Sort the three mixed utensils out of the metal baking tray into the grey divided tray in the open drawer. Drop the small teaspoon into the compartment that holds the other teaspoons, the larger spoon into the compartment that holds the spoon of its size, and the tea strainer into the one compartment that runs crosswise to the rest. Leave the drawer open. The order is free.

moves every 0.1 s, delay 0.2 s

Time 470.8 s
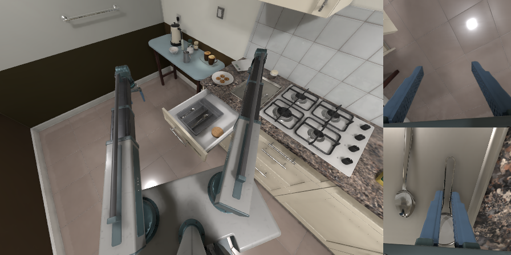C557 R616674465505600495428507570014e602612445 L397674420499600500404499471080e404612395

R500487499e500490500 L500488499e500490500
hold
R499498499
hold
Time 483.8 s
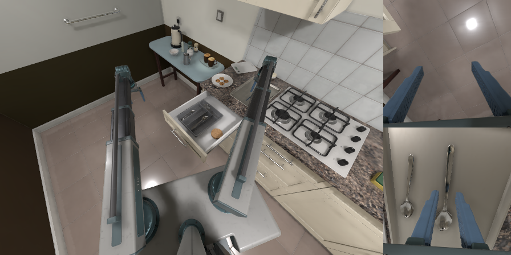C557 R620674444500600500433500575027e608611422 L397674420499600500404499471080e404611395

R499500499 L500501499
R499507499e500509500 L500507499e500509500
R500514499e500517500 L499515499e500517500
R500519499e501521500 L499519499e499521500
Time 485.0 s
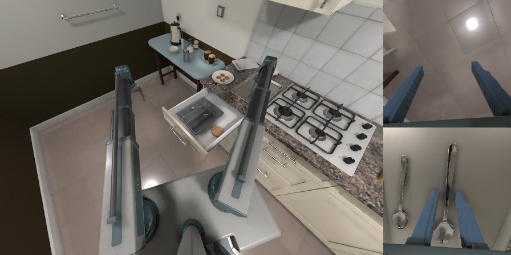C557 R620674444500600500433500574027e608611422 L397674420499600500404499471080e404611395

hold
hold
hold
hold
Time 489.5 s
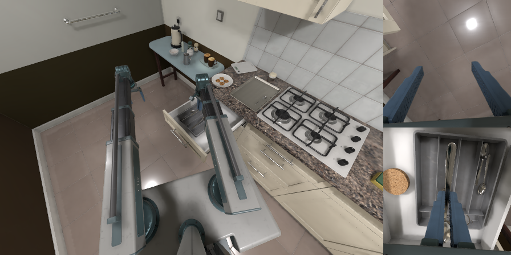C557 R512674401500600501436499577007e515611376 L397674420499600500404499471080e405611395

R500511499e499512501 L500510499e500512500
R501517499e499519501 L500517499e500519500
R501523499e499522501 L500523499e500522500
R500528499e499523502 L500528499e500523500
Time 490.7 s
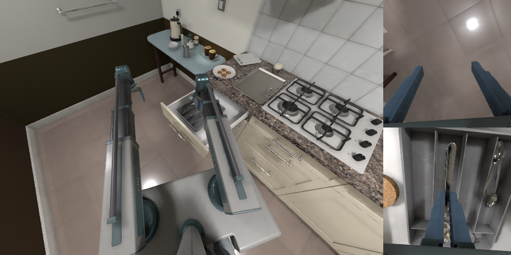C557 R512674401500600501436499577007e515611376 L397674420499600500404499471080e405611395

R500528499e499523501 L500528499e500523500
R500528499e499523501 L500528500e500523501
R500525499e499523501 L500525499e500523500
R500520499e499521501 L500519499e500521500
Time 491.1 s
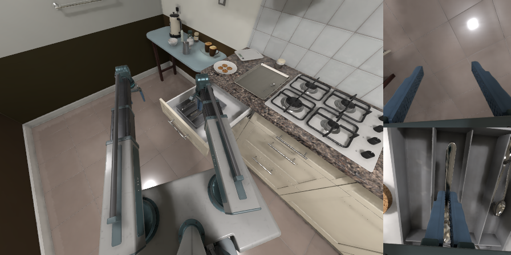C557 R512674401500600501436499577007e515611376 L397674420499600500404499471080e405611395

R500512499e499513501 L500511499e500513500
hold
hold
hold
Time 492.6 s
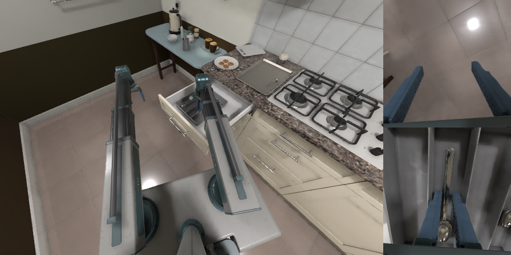C557 R512674401500600501436499577017e515611376 L397674420499600500404499471080e404611395

hold
R501495500e499496501 L500494499e500496500
R501489500e499490501 L500488499e500490500
R500482499e499483501 L501481499e500483500
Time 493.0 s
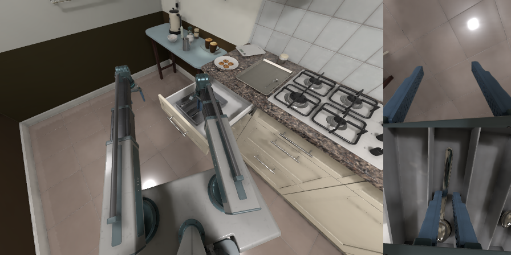C557 R512674401500600501436499577017e515611376 L397674420499600500404499471080e404611395

R500476499e499479501 L501475499e500479500
R500471499e499477501 L500470500e500477501
R500468499e499477501 L500468500e500477501
R500469499e499477501 L500469499e500477500
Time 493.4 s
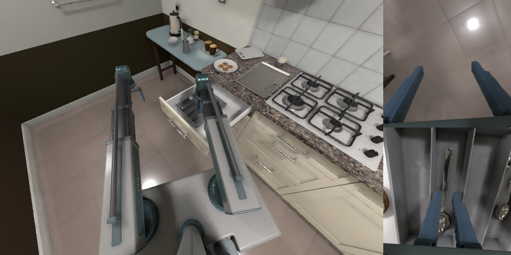C557 R512674401500600501436499577017e515613376 L398674420499600500404499471080e405613395

R500469499e499477501 L500468499e500477500
R500468499e499477501 L500467499e500477500
R500469499e499477501 L500468499e500477500
R500468500e499477501 L500468499e500477500
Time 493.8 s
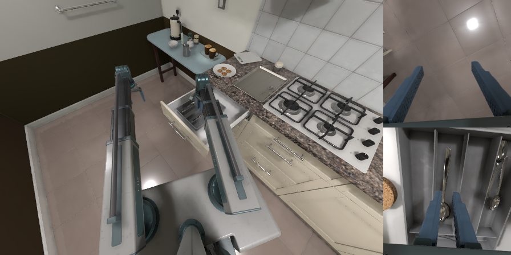C557 R512674401500600501436499577017e515613376 L397674420499600500404499471080e405613395

R501468500e499477501 L500468499e500477500
R501469499e499477501 L500469499e500477500
R500469499e499477501 L500469499e500477500
R500468499e499477501 L500468499e500477500
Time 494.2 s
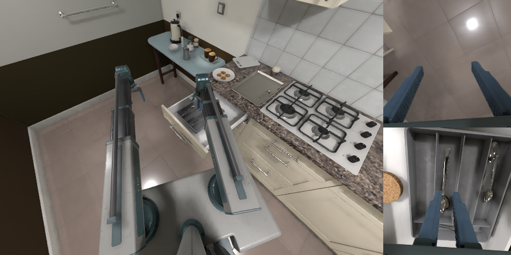C557 R512674401500600501436499577017e515613376 L397674420499600500404499471080e405613395

R500471499e499477501 L500470500e500477501
R500475499e499477501 L500475499e500477501
R500483499e499484501 L501482499e500484500
R500492499
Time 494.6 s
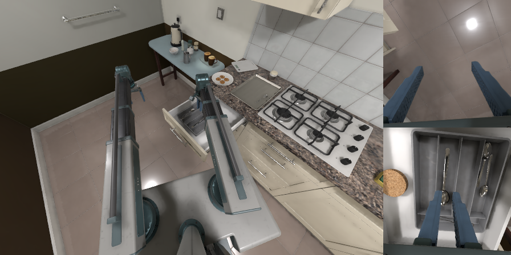C557 R512674401500600501436499577017e515612376 L397674420499600500404499471080e404612395

hold
hold
hold
R502498500500500500508
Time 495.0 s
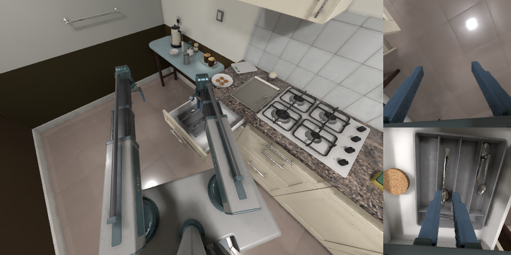C557 R512674401500600501436499577017e515611376 L398674420499600500404499471080e405611395

R511498502
R521498504
R533498507500501500500 L500498499
R543498509
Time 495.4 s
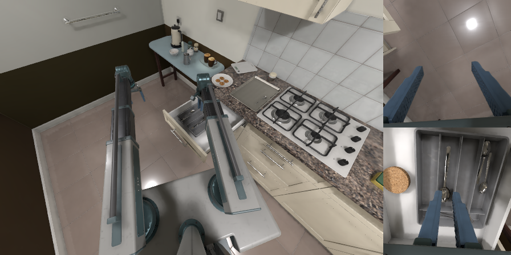C557 R515674402500600500436499577017e517611376 L398674420499600500404499471080e405611395

R551498511
R553498512500501499500
R555498513
R555498513
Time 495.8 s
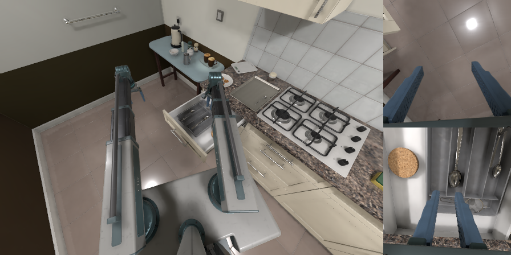C557 R533674406499600500437499577025e530611380 L397674420499600500404499471080e405611395

R555498513
R556498513500501500500
R555498513
R555498512500501499500
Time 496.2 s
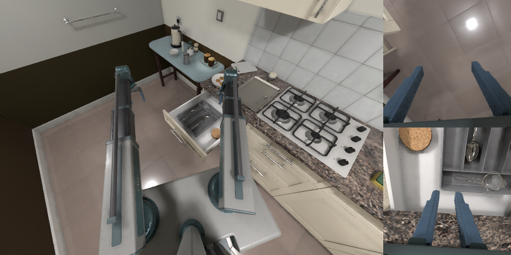C557 R556674412500600500437500578025e549611386 L397674420499600500404499471080e404611395

R554498512
R554498512500501499500
R555498513
R555498513
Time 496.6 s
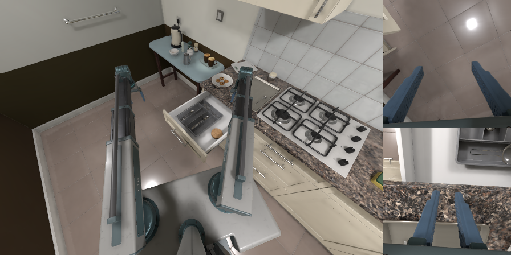C557 R578674417500600500438500579025e568611393 L397674420499600500404499471080e404611395

R555498512501501500500
R555498512
R555498512500501499500
R553498513500501499500
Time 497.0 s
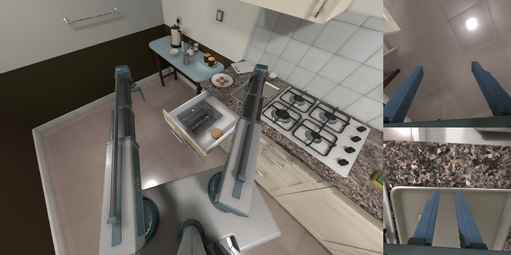C557 R602674423500600500440500580025e588611399 L397674420499600500404499471080e404611395

R551498512
R546498510500501500500
R538498508
R528498506
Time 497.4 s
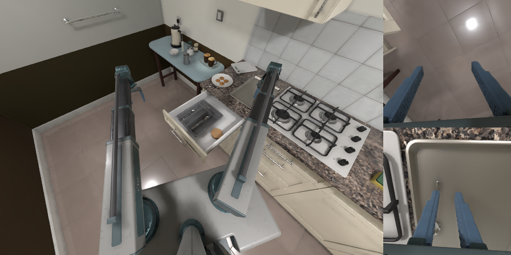C557 R623674428500600500440500580025e608611406 L397674420499600500404499471080e404611395

R514498502
R504497500
hold
hold
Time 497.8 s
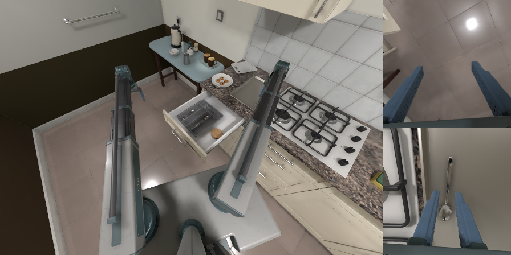C557 R633674430500600500441500581025e619611410 L397674420499600500404499471080e404611395

R499500499 L499501499
R499507499e499509500 L499507499e500509500
R500515499e499517500 L499515499e500517500
R500519499e500521500 L500520499e500521500
R500517499e500519500 L500517499e500519500
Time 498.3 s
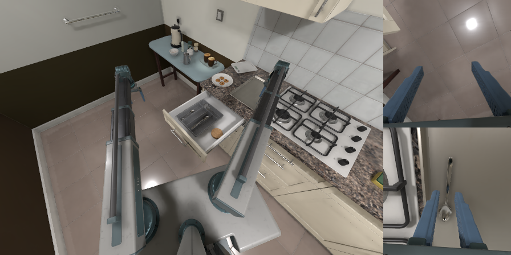C557 R633674430500600500441500581025e619611410 L397674420499600500404499471080e404611395

R499510498e499512500 L500510499e500512500
hold
hold
R500497499
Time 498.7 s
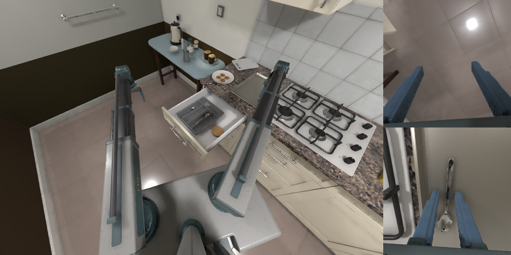C557 R633674430500600500441500581025e619611409 L397674420499600500404499471080e404611395

hold
R500498499500500500475
hold
hold
hold
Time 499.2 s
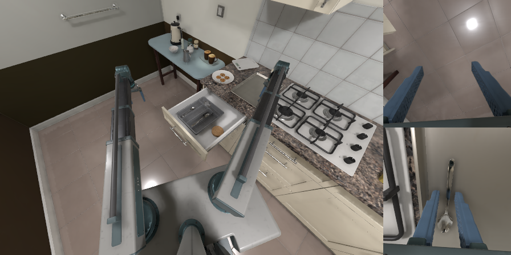C557 R633674430500600500441500581025e619611410 L397674420499600500404499471080e404611395

hold
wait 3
R499497499 L499497499
R499492499e499494500 L499492499e499494500
R499484499e499486500 L499484499e500486500
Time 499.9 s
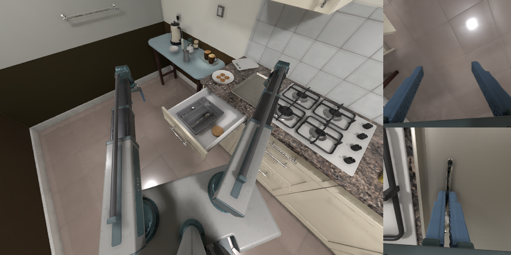C557 R633674430500600500441500581005e619611410 L397674420499600500404499471080e404611395

R500477499e499480500 L500478499e500480500
R500476499e499479500 L500477499e500479500
R500481499e499484500 L500482499e500484500
hold
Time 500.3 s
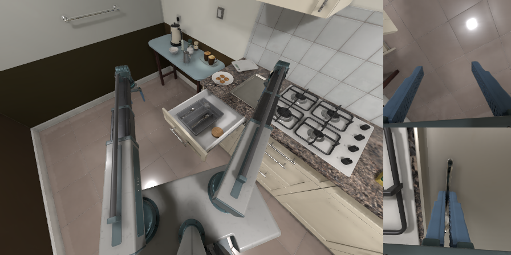C557 R633674430500600500441500581005e619611410 L397674420499600500404499471080e404611395

L499497499
hold
R499498499
hold
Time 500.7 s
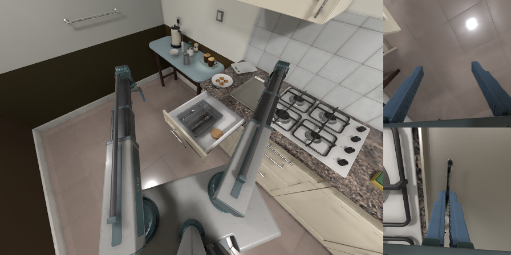C557 R633674430500600500441500581005e619611410 L397674420499600500404499471080e404611395

R497497499
R489497499
R478498499
R465498498
R456498498501499499500
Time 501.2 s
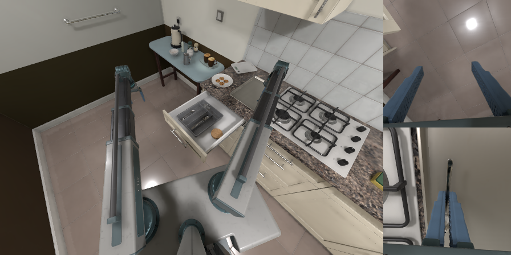C557 R632674430500600500441500581005e618611410 L397674420499600500404499471080e404611395

R450498498
R446498499500499500500
R445498499
R445498498500499501500
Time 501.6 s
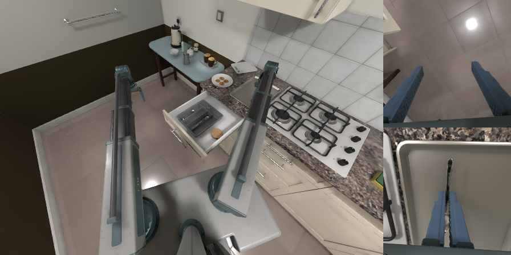C557 R615674430501600500440500580005e602611408 L397674420499600500404499471080e404611395

R445498498
R445498498
R445498499500499500500
R445498499
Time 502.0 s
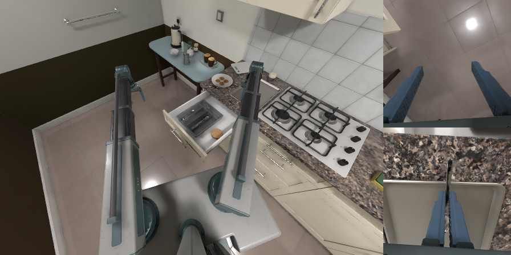C557 R592674430501600500439500579005e583611407 L397674420499600500404499471080e404611395

R445498499
R445498498500499501500
R446498498
R445498498
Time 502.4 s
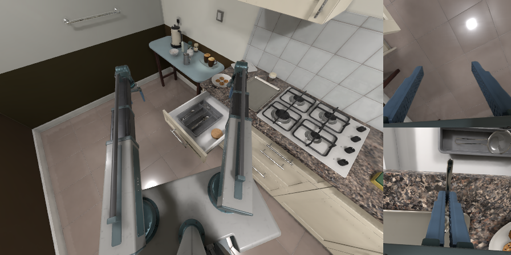C557 R570674430501600500439501579005e563611406 L397674420499600500404499471080e404611395

R445498499500499500500
R445498499
R446498499
R445498498501499501500
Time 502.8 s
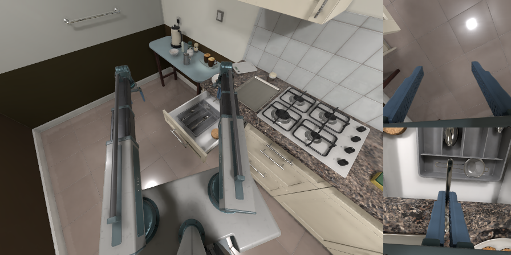C557 R547674430501600500437500578005e543611405 L397674420499600500404499471080e404611395

R446498498
R446498498500499500500
R449498499500499500500
R454498499
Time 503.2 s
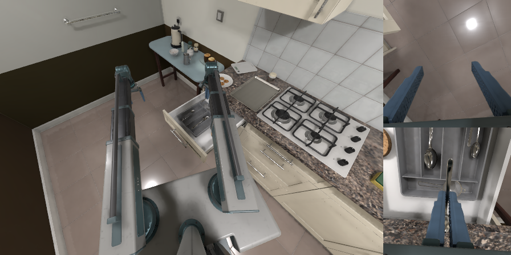C557 R525674430500600500436500577005e525611404 L397674420499600500404499471080e405611395

R463498499
R473498499
R486498499
hold
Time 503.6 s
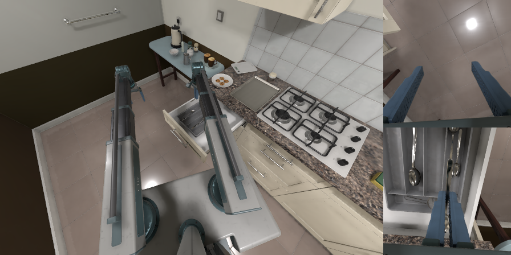C557 R506674430501600500436500577005e508611404 L397674420499600500404499471080e405611395

hold
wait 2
R500499499 L500499499
R500502499e500504501 L500502499e500504500
R500508499e500510501 L500508499e500510500
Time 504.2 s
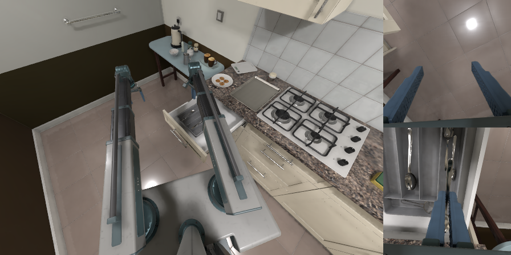C557 R502674430500600500436500577005e505611404 L397674420499600500404499471080e405611395

R500514499e500516501 L501514499e500516500
R500520499e500520501 L501520499e500520500
R500525499e500523501 L500525499e500523500
R501529499e500524501 L500529499e500524500
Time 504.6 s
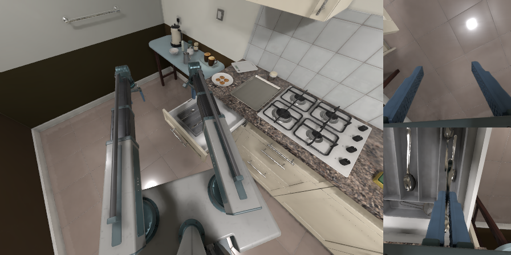C557 R502674430500600500436500577005e505611404 L397674420499600500404499471080e405611395

R501528499e500523501 L500528499e500523501
R500528499e500523501 L500528499e500523501
R500527499e499523501 L500527499e500523501
R500528499e499523501 L500528499e500523501
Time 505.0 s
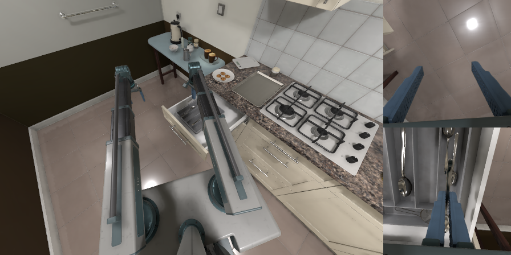C557 R502674429500600500436500577005e506611404 L397674420499600500404499471080e405611395

R500527499e500523501 L500527499e500523501
R500527500e500523501 L500527499e500523501
R500527500e500523501 L500527499e500523501
R500528499e500523501 L500528500e500523501
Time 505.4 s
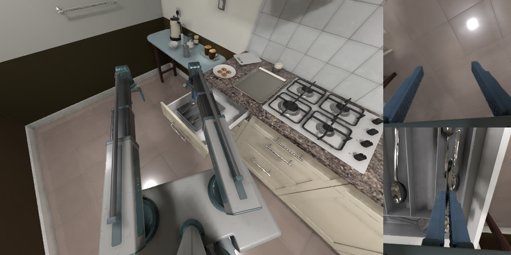C557 R502674429500600500436500577005e505611404 L397674420499600500404499471080e405611395

R500528499e500523501 L500528500e500523501
R500527499e500523501 L501527499e500523501
R500524499e500523501 L501524499e500523500
R500518499e500520501 L500518499e500520500
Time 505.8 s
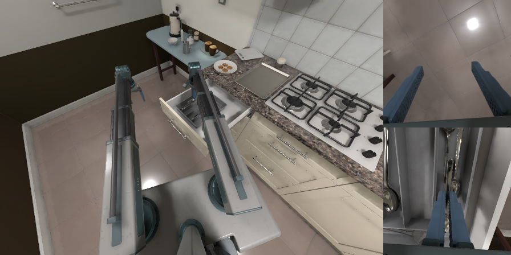C557 R502674429500600500436500577005e505611404 L397674420499600500404499471080e404611395

R500509499e500511501 L500509499e499511501
hold
L500497499
hold
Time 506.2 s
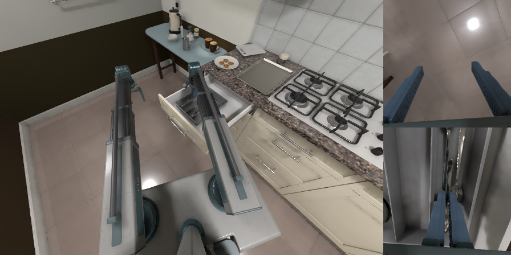C557 R502674429500600500436500577005e505611404 L397674420499600500404499471080e405611395

hold
R500498500500500500511
hold
hold
hold
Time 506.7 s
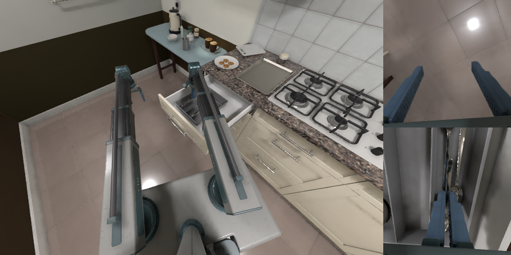C557 R502674429500600500436500577005e505611404 L397674420499600500404499471080e405611395

hold
hold
hold
R501497499
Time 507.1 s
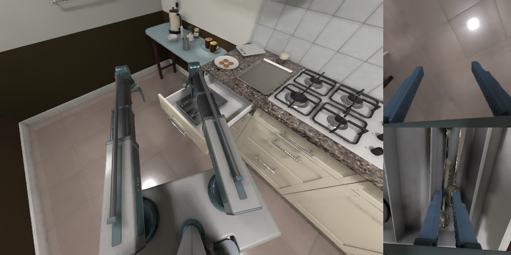C557 R502674430500600500436500577016e505611405 L397674420499600500404499471080e405611395

R501494499e500496500 L500494500e500496501
R500487499e500489501 L500487500e500489501
R500479499e499482501 L501479499e500482500
R500473499e499478501 L501473499e500478500
R500468499e500477501 L500468499e500477500
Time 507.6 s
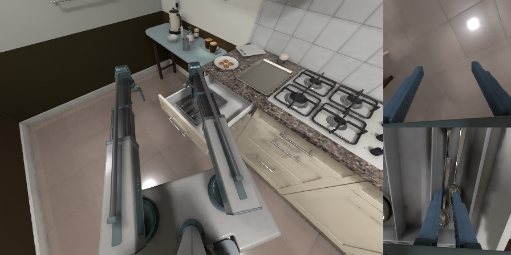C557 R502674429500600500436500577016e506611404 L397674420499600500404499471080e404611395

R500469499e500477501 L500469499e499477500
R500469499e500477501 L500469499e500477500
R500468499e500477501 L500468499e500477500
R500469500e500477501 L500468499e500477501
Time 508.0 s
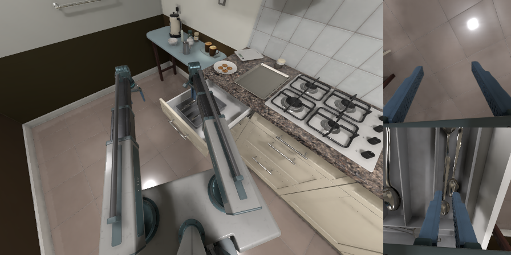C557 R502674429500600500436500577016e505611404 L397674420499600500404499471080e405611395

R500469500e500477501 L500469499e500477500
R500469499e500477501 L500469499e500477501
R500469499e500477500 L500469500e500477501
R500470499e500477501 L500470500e500477501
